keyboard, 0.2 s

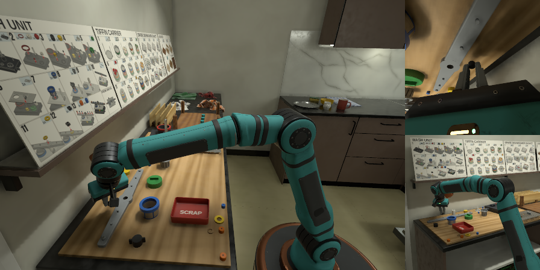R -319 518 563, -27 92 28, -73 0 -69, 14. Camera 579, 1 42 91, 100 -2 0

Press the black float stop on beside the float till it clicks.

> d2 r1 w5 x7
